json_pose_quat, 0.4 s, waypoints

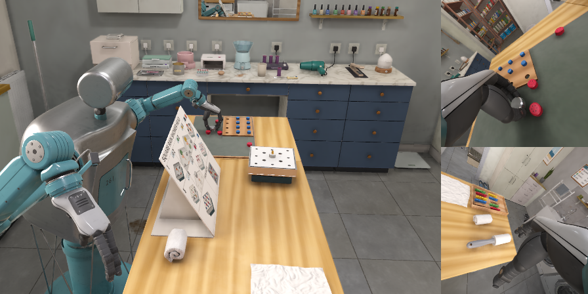R 466 -553 1072, 0 0 -100, 87 -50 0, 96, tips 15 -12 123, 21 106 124, 4 106 125. L 365 585 860, 0 0 -100, -82 -58 0, 26, tips 15 -25 124, 21 -66 125, 4 -67 125. Base. Camera 836 -1047 1588, -23 87 -44, 97 26 1
{"right": {"position": [0.466, -0.553, 1.072], "rotation": [0.000, 0.866, 0.499, 0.000], "gripper": 0.096, "thumb": [0.015, -0.012, 0.123], "index": [0.021, 0.106, 0.124], "middle": [0.004, 0.106, 0.125]}, "left": {"position": [0.365, 0.585, 0.860], "rotation": [0.001, 0.889, -0.459, 0.002], "gripper": 0.026, "thumb": [0.015, -0.025, 0.124], "index": [0.021, -0.066, 0.125], "middle": [0.004, -0.067, 0.125]}, "base": [0.000, 0.000, 0.000]}

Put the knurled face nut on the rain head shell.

{"right": {"position": [0.465, -0.553, 1.072]}, "left": {"position": [0.379, 0.572, 0.913], "rotation": [0.001, 0.895, -0.447, 0.002], "gripper": 0.010, "thumb": [0.016, -0.037, 0.122], "index": [0.021, -0.059, 0.123], "middle": [0.004, -0.062, 0.123]}}
